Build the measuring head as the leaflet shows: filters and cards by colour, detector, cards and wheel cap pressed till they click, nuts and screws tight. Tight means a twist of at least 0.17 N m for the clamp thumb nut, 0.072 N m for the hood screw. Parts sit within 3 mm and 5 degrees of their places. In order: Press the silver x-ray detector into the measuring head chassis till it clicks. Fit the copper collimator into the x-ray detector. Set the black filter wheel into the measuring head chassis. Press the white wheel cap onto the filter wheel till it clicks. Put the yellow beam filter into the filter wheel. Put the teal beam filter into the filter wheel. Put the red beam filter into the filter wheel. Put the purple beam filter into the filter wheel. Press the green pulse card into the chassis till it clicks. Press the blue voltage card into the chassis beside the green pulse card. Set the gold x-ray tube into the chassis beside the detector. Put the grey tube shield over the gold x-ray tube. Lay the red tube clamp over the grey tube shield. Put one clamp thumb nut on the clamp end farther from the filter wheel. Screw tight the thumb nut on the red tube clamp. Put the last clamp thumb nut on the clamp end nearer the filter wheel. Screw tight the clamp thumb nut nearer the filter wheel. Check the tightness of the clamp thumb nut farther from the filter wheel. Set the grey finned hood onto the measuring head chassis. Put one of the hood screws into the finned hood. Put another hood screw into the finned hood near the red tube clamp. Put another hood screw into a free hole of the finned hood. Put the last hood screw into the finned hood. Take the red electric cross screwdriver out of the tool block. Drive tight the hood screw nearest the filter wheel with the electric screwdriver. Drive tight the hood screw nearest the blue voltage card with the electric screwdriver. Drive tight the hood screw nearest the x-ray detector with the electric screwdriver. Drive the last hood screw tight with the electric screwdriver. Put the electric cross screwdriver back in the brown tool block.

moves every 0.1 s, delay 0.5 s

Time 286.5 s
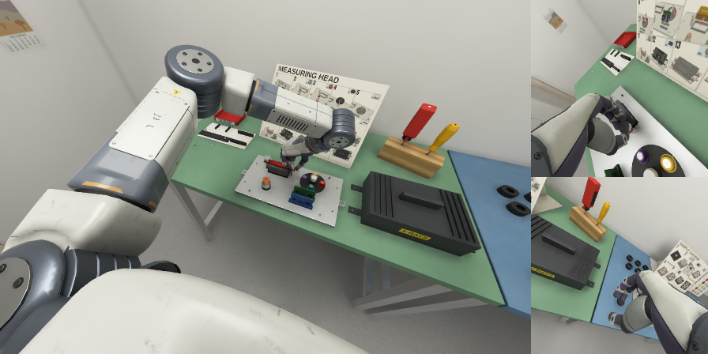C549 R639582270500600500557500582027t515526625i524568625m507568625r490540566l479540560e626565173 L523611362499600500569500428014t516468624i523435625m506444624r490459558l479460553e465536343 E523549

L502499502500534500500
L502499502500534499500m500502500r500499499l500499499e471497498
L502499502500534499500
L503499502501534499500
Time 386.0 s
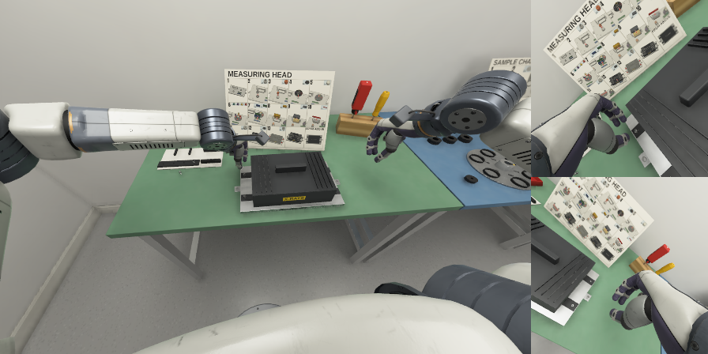C549 R570585347500600500485500599014t515533625i524561625m507562625r490540566l479539559e636555273 L475603358499600500491500400034t515477625i524428626m507428626r490459566l478461559e398535295 E487549

R446507507501491500500 L454492471499494500500e468501456
R445507507501491501500 L452492471499493500500e469503452
R445507507500491501500 L453491472500493500500e472507450
R446507507500491500500 L454492471500493501500e475509448
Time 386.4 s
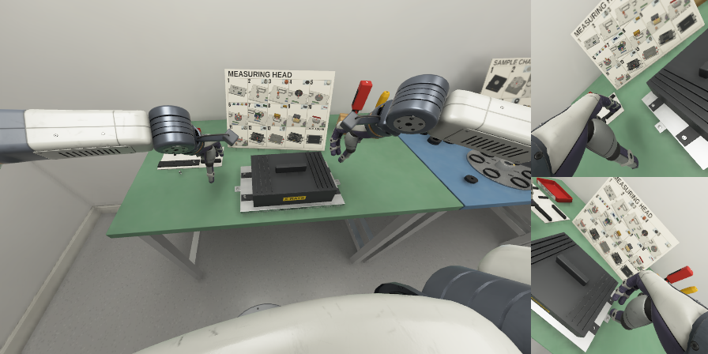C549 R544589350499600499471500596014t515533625i524561625m507562625r490540566l479539559e628543292 L454598345500600501502501400096t515511623i523396625m507394626r490459566l478461559e382533280 E487549

R446508508500491500500 L454492471499493501500e479510446
R446508507500492501500 L454492472499494500500
R446507507500491501500e454496527 L454492472499494500500
R446507507501491500500e453496524 L454491471500493500500
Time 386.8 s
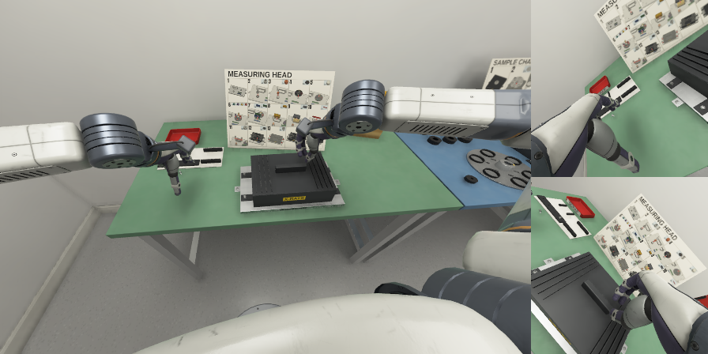C549 R524592353499600500460500591014t515533625i524561625m507562625r490540566l479539559e612535311 L436594334500600500511500401096t515512623i523394624m507394626r490459566l478461559e369535260 E487549

R447507507501491500500e452501521 L454491471500493500500
R446507507500491501500e453505518 L453492471500493500500
R446507508500491501500e451506515 L453492472499493501500
R446508507501491500500e451506512 L454491472499493501500
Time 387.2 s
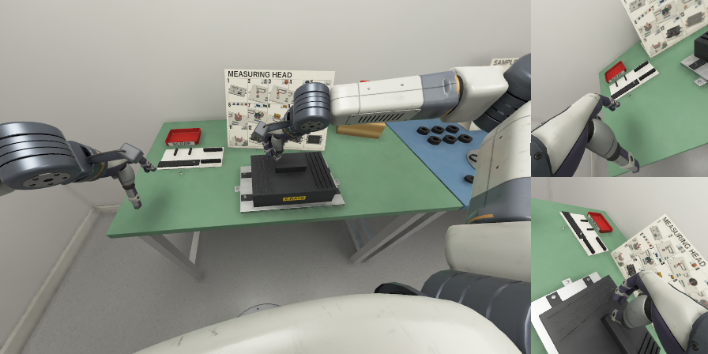C549 R500595356500600499448501585014t515533625i524561625m507562625r490540566l479539559e592532325 L416591321500600500520500402096t515512623i523394624m507394626r490459566l478461559e361541235 E487549

R447507507501492500500e452508509 L455491472500494500500
R446507507500492501500e452510506 L457492473500494500500
R446507507500491501500e451512503 L460493476500494500500
R446508508501491500500e451515500 L469495481499495500500
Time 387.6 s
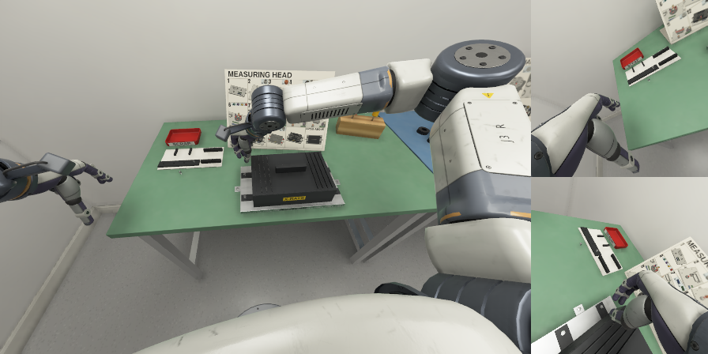C549 R477598359500600499437501578014t515533625i524561625m507562625r490540566l479539559e571533333 L396587309500600501530500405096t515512623i523394624m507394626r490459566l478461559e360553212 E487549

R447508508501491501500e451516497 L479497487499497501500
R447508508500491501500 L490498494
R449510508501492501500e449528491
R459518506501494500500e458537490
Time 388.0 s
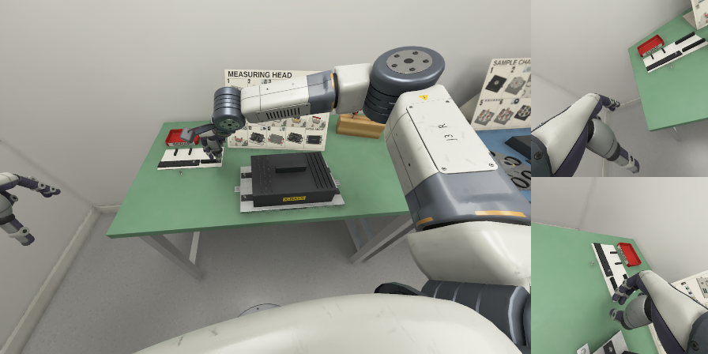C549 R453601362500600499427501569014t515533625i524561625m507562625r490540566l479539559e550537336 L378583297500600500539500408096t515512623i523394624m507394626r490459566l478461559e365563198 E487549

R471526505501495500500e470539489
R486528503e483534493
R496523502e494524497
R500513502e499514499 L500499500
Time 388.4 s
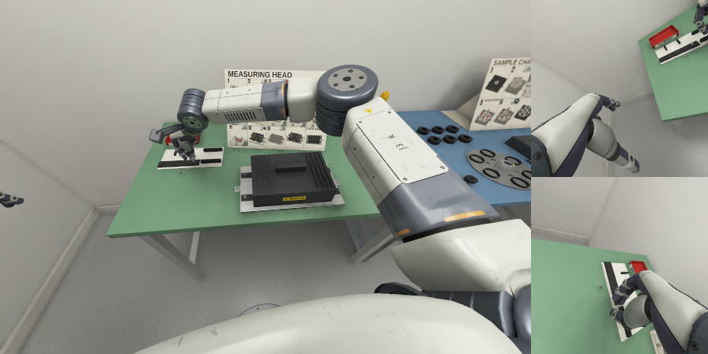C549 R430605365500600499419501558014t515533625i524561625m507562625r490540566l479539559e528547333 L370582292500600500542500409096t515512623i523394624m507394626r490459566l478461559e366566195 E487549

hold
hold
hold
hold
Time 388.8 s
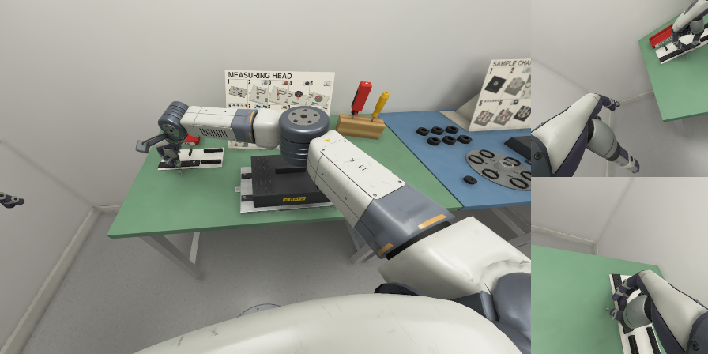C549 R419615366500600499415501553014t515533625i524561625m507562625r490540566l479539559e519561329 L370582292500600500542500409096t515512623i523394624m507394626r490459566l478461559e366566195 E487549

hold
hold
R500500501
hold
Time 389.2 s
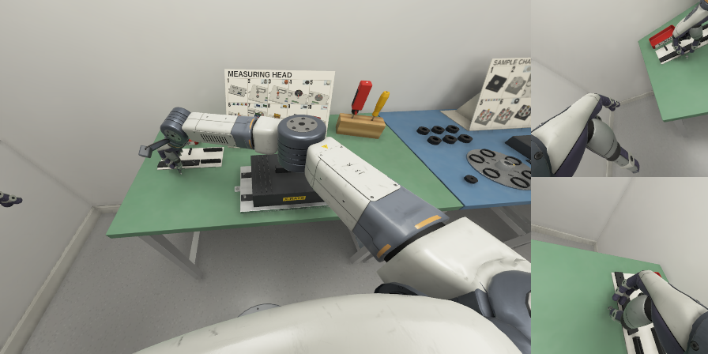C549 R419617367500600500415500553014t515533625i524561625m507562625r490540566l479539559e519562329 L370582292500600500542500409096t515512623i523394624m507394626r490459566l478461559e366566195 E487549

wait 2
R500508500
R500516501
R500518501
R500514501
R500511500
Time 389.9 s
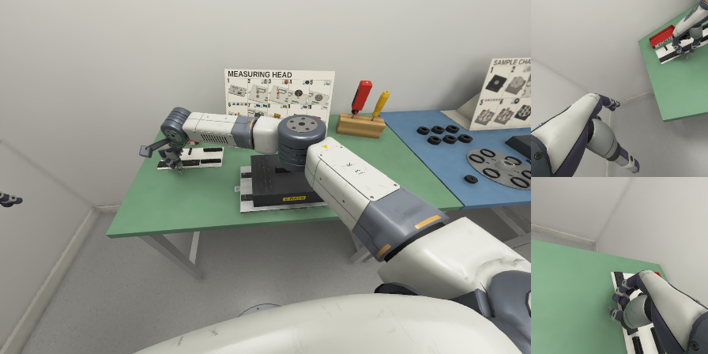C549 R419617367500600500415500553014t515533625i524561625m507562625r490540566l479539559e518562329 L370582292500600500542500409096t515512623i523394624m507394626r490459566l478461559e366566195 E487549

R500507500
R500504500
hold
Rt500500499
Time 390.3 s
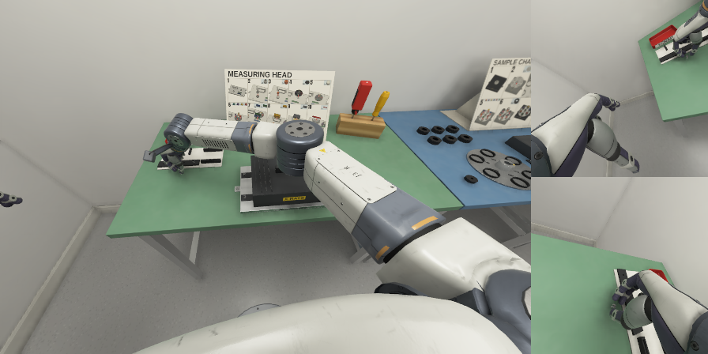C549 R419623367500600500415500553014t515533625i524561625m507562625r490540566l479539559e518566328 L370582292500600500542500409096t515512623i523394624m507394626r490459566l478461559e366566195 E487549

hold
hold
R500499500
R500497500t500504500i500495500m500495500
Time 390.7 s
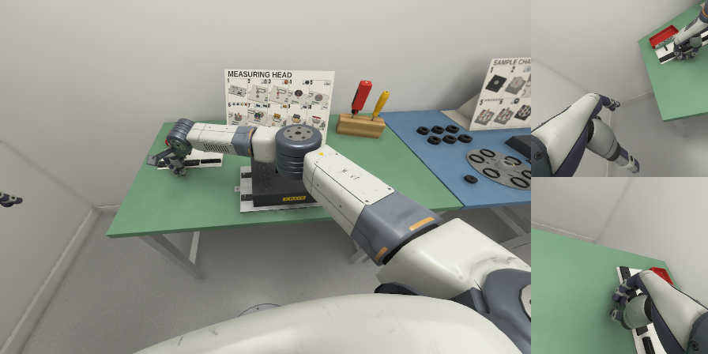C549 R419625367500600500415500553014t515532624i524561625m507561625r490540566l479539559e517567328 L370582292500600500542500409096t515512623i523394624m507394626r490459566l478461559e366566195 E487549

hold
R500498500i500495500m500495500 L500500500
Rt500503500i500495500m500495500
Rt500503500i500495500m500495500
Rt500503501i500495500m500495500
Rt500502499i500499499m500499499r500500499
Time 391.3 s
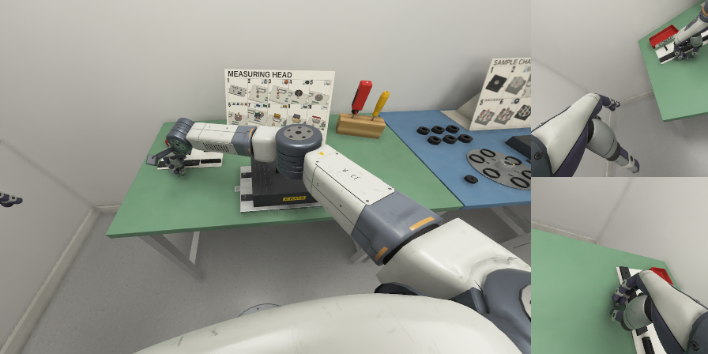C549 R419625367500600500415500553008t515535624i524558625m507558625r490540566l479539559e518566328 L370582292500600500542500409096t515512623i523394624m507394626r490459566l478461559e366566195 E487549

Rr500500498l500500498
R500500500r500500497
R500496500t500503499i499498499m500498499l500501498
R500490500
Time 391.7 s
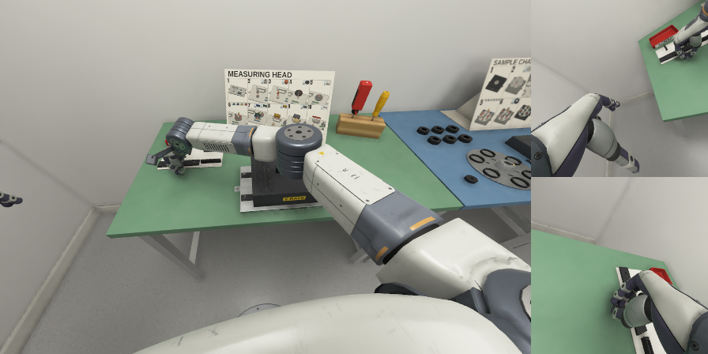C549 R419624367500600500415500553002t515536625i524553626m507553626r490540566l479539559e518566328 L370582292500600500542500409096t515512623i523394624m507394626r490459566l478461559e366566195 E487549

R500485500
R500484500
R500490500
hold
